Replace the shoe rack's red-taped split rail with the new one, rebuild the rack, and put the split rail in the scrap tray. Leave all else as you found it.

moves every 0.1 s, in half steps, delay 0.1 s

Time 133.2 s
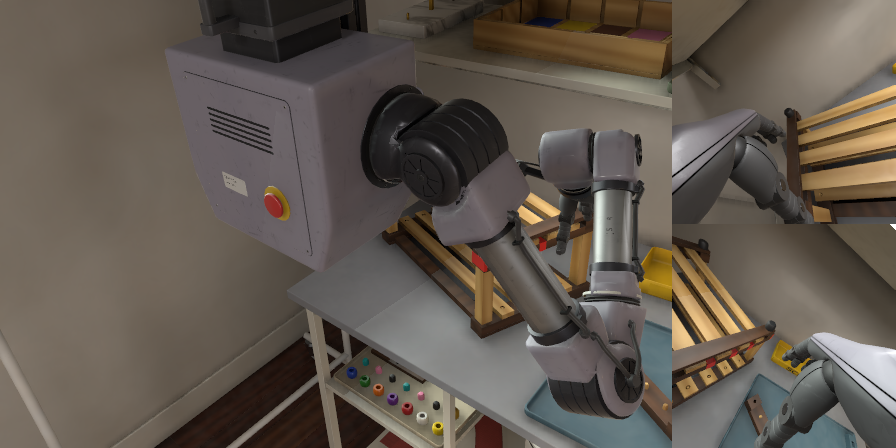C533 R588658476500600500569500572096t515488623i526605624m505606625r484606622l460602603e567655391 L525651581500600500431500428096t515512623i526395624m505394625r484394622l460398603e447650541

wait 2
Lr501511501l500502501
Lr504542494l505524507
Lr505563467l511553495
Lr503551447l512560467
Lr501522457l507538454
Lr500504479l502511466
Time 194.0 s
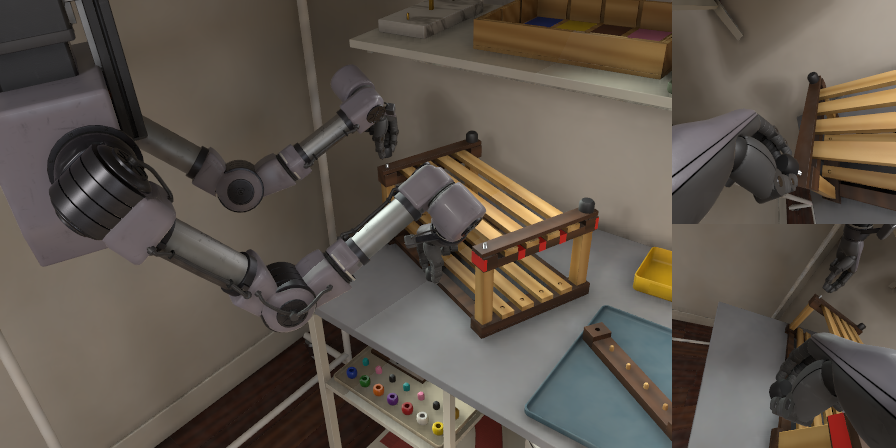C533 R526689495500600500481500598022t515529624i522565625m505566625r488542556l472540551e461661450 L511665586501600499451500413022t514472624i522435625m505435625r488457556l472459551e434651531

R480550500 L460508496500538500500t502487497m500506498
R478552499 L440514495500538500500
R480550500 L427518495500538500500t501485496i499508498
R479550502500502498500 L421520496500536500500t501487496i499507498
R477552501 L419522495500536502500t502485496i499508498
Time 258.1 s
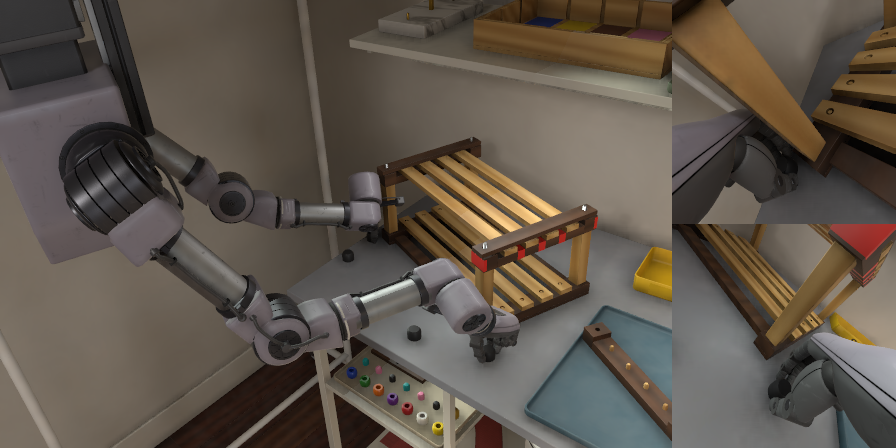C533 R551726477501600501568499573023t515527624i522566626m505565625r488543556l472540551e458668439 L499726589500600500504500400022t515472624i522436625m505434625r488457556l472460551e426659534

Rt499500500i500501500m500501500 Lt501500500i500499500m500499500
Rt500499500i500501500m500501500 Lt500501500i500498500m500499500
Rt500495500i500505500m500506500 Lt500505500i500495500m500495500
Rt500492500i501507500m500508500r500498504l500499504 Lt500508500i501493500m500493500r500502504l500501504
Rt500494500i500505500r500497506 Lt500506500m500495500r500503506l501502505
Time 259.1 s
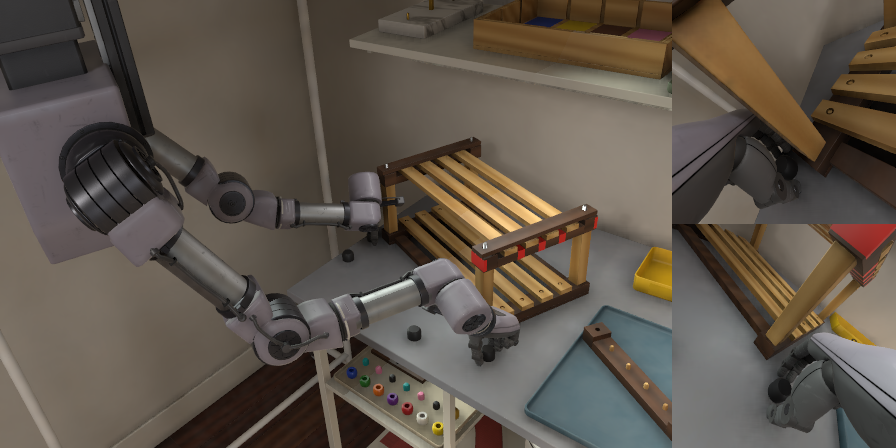C533 R551726477501600501568499573040t515519624i523574626m505574625r489540565l473538558e458668439 L499726589500600500504500400039t515480624i523426625m505426625r489460565l473463559e426659534

Rr500500501
hold
R500498500
R500492500
R500480500
R500468500
R500460500 L500494500
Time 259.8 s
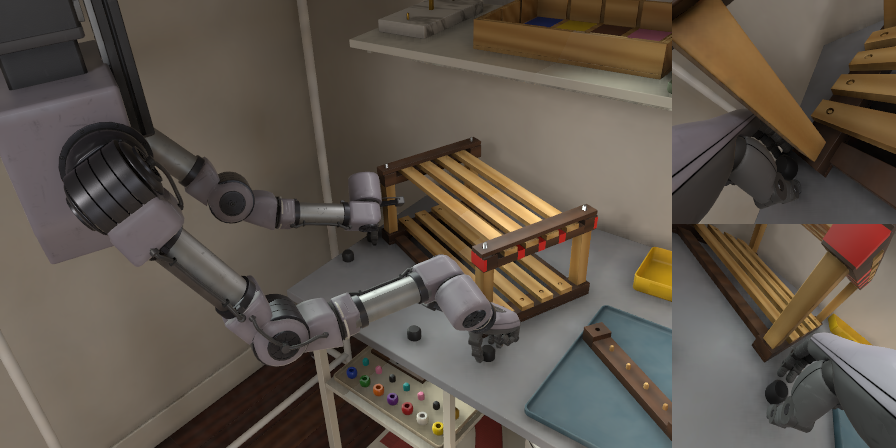C533 R551723477501600501568499573040t515519624i523574626m505574625r489540566l473538559e458668439 L499726589500600500504500400039t515480624i523426625m505426625r489460566l473462559e426659534

R500458500 L498484500
R500452500500506502500t500499500i500502500m500501500 L498474500
R498446500500516500500 L500464500
R497438503500526500500m500501500 L500456502
R497430503500534500500 L497454503
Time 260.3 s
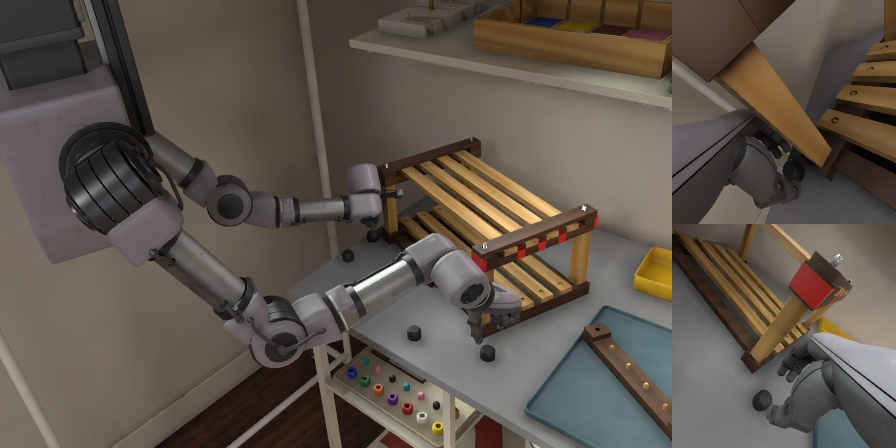C533 R551710477501600501574499568041t515519624i523575626m505575625r489540566l473538559e457669439 L499720589500600500504500400039t515480624i523426625m505426625r489460566l473462559e425660532

R499424504500536500500 L492456508500500498500t500502500i500498500m500499500
R497424503502538500500 L484450515500498498500
R497426503502538500500 L476446521500496498500m500499500
R497424503500538500500 L476440525500496498500
R499424504500538500500 L473440527500496498500
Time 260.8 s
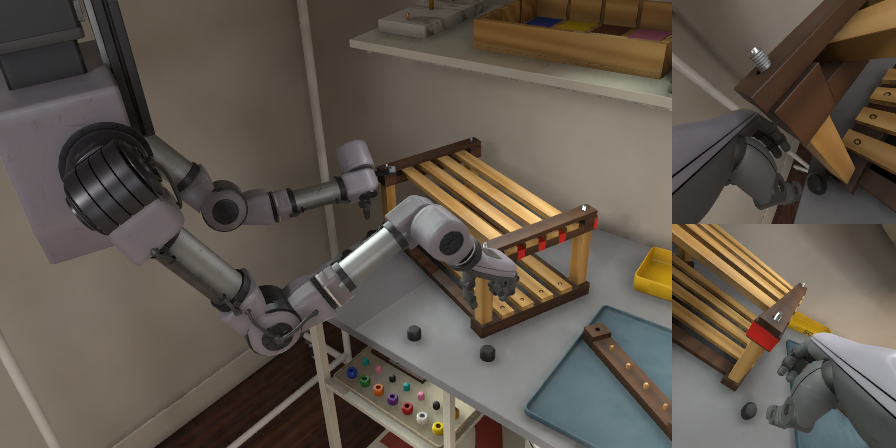C533 R550690478501600502592498539042t515518624i523575626m505575625r489540566l473538559e454669446 L495706592502600500506500400042t515482624i523424625m505425625r489460566l473462559e423662531

R499432504500538500500 L473440527500496498500
R501444504500538500500 L473440527500496498500
R503464507498536500500 L473440527500496498500
R505476505498536500500 L471438526500494498500
R505484505500538500500 L471438526500494498500
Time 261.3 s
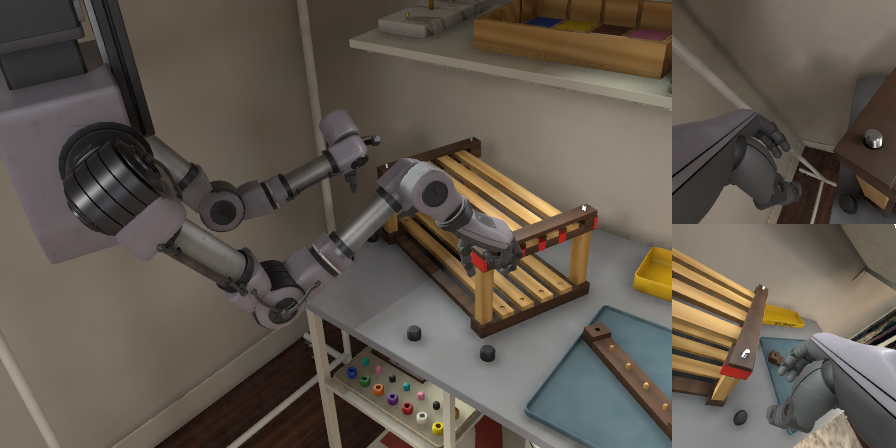C533 R550675479502600501600498504042t515518624i523575626m505575625r489540566l473538559e455665458 L488690599505600501509500400042t515482624i523424625m505425625r489460566l473462559e420663534

R507488506500538500500 L478442524501496496500
R507488506498538500500 L487446521503494495500
R507488506498538500500 L503454513504492493500
R507488506498536500500 L527466500503488488500
R507488506500536500500 L544476490503486486500
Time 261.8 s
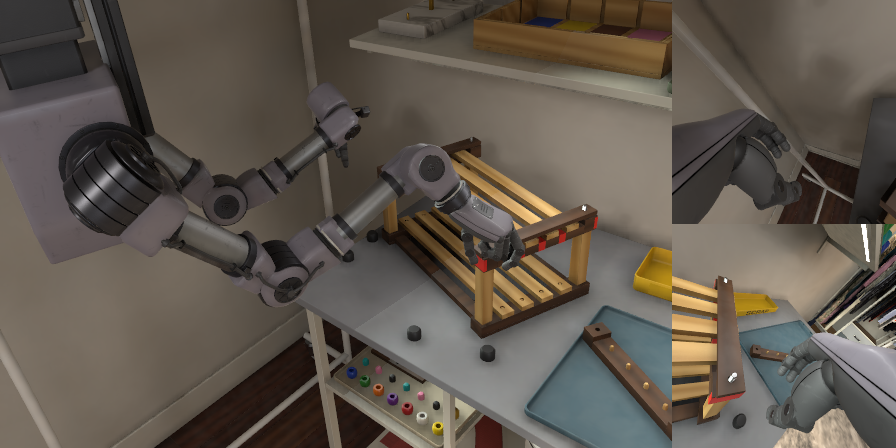C533 R552672480503600500595498469042t515518624i523575626m505575625r489540566l473538559e457660466 L485675605510599503516502401042t515482624i523424625m505425625r489460566l473462559e421662538

R509488506500538500500 L553482486506484485500
R507490506500534500500 L548484487506486485500
R505492505500526500500 L540488489503490486500
R503496503500516500500 L524492493502494490500
L511496496
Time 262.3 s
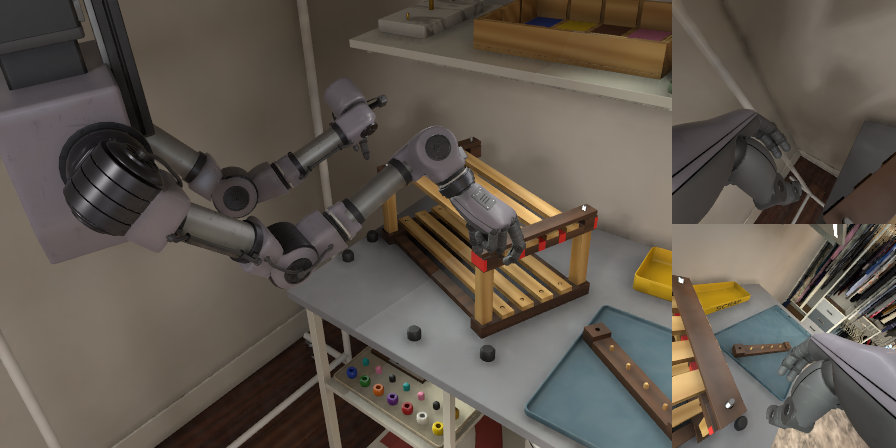C533 R554669482503600500582498443042t515518624i523575626m505575625r489540566l473538559e461654471 L497671602522597509528502404042t515482624i523424625m505425625r489460566l473462559e428657535

hold
L500500500
hold
B505500500
B517500500
B532500500
